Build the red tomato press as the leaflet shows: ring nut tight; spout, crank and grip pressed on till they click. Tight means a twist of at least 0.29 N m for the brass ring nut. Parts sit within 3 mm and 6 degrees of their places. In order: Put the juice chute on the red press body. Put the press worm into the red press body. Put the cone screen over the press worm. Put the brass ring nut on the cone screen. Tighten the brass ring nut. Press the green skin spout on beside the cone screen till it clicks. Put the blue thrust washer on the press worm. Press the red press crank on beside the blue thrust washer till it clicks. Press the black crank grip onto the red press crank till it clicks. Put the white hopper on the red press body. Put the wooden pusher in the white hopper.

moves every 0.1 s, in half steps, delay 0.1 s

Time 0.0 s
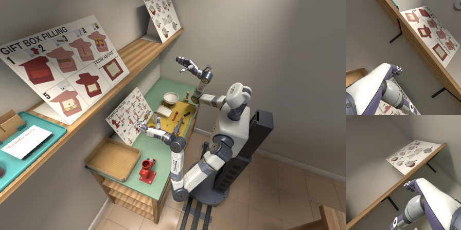C546 R520642514403492476480463591096t515488623i521606624m504606625r487607622l472604602e571733535 L476670405464493593593508537096t515512623i521394624m504394625r487393622l472396602e525752337

hold
R500498500 L500498500
R500490500e500490500 L500492500e500490500
R500480500e500480500 L500480500e500480500
R500470500e502470499 L500470500e502470499
R500462500e502462499 L500460500e500462500
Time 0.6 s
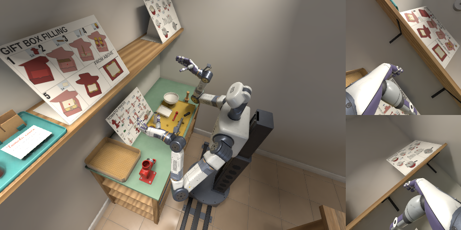C546 R520640514403492476480463591096t515488623i521606624m504606625r487607622l472604602e571729536 L476667405464493593593508537096t515512623i521394624m504394625r487393622l472396602e525748337

R500452500e498452501 L500452500e498452501
R500444500e494442501 L500444500e491444500
R500446500e494444501 L500446500e491446500
R500450500e496450500 L500450500e496450500
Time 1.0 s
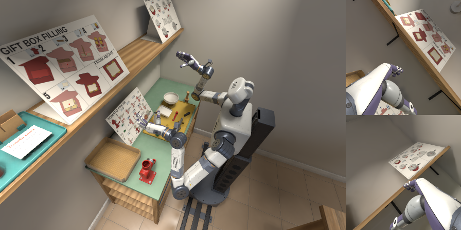C546 R520630514403492476480463591096t515488623i521606624m504606625r487607622l472604602e570719536 L476658405464493593593508537096t515512623i521394624m504394625r487393622l472396602e524739337

R500454500e500454500 L500454500e500454500
R500454500e500454500 L500454500e500454500
R502456499e502456499 L500456500e502456499
R500454500e500454500 L500454500e500454500
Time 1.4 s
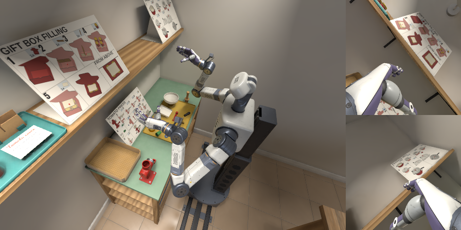C546 R520621514403492476480463591096t515488623i521606624m504606625r487607622l472604602e570710536 L476649405464493593593508537096t515512623i521394624m504394625r487393622l472396602e524730337

R500454500e502456499 L500454500e502456499
R500452500e500454500 L500452500e500454500
R500452500e500452500 L500452500e500452500
R500454500e500454500 L500454500e500454500
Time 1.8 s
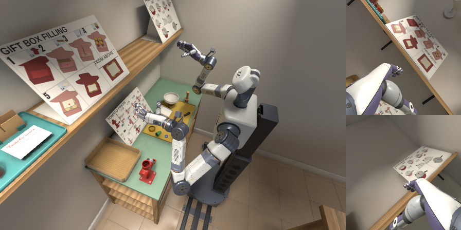C546 R520612514403492476480463591096t515488623i521606624m504606625r487607622l472604602e570701536 L476639405464493593593508537096t515512623i521394624m504394625r487393622l472396602e524720337

R500456500e502456499 L500456500e502456499
R500454500e500454500 L500454500e500454500
R500454500e500454500 L500454500e500454500
R500454500e500454500 L502454499e498454501
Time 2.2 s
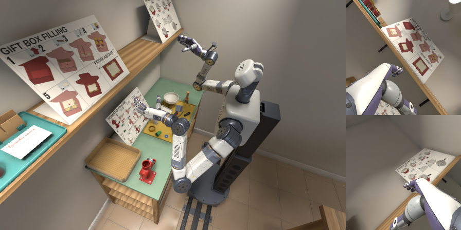C546 R520603514403492476480463591096t515488623i521606624m504606625r487607622l472604602e570692536 L476631405464493593593508537096t515512623i521394624m504394625r487393622l472396602e524712337

R500456500e502456499 L500456500e503456501
R500454500e502454499 L500452500e501454502
R500450500e500452500 L500450500e500450500
R500450500e500450500 L500450500e499450498
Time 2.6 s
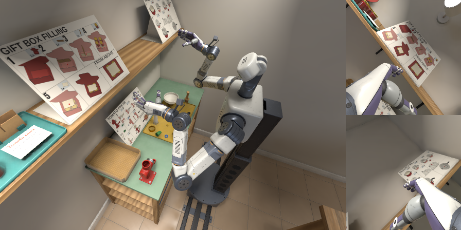C546 R520594514403492476480463591096t515488623i521606624m504606625r487607622l472604602e570683536 L476622405464493593593508537096t515512623i521394624m504394625r487393622l472396602e524703337

R500452500e500452500 L500454500e502454499
R500452500e500452500 L500454500e500454500
R500454500e500454500 L500454500e501454502
R500458500e503458501 L500456500e503456501
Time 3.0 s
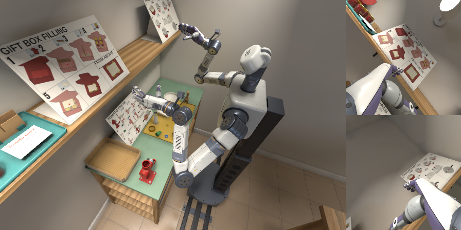C546 R520585514403492476480463591096t515488623i521606624m504606625r487607622l472604602e570674536 L476612405464493593593508537096t515512623i521394624m504394625r487393622l472396602e524693337

R500464500e506464499 L500462500e509462500
R501470502e508470498 L500470500e511470499
R501480502e504480500 L500480500e506480499
Le502490499
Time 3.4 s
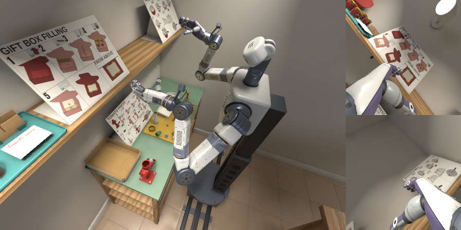C546 R520578514403492476480463591096t515488623i521606624m504606625r487607622l472604602e571668535 L476606405464493593593508537096t515512623i521394624m504394625r487393622l472396602e525687337

hold
hold
hold
hold
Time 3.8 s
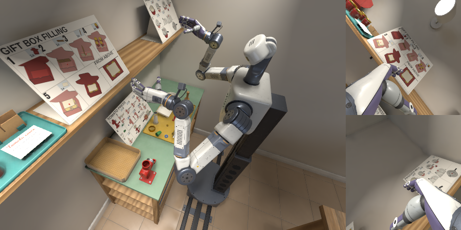C546 R520578514403492476480463591096t515488623i521606624m504606625r487607622l472604602e571668536 L476605405464493593593508537096t515512623i521394624m504394625r487393622l472396602e525687337

hold
L501500502500502500500
L502500508500504500500
L506500517502510499500
L511500528504514498500
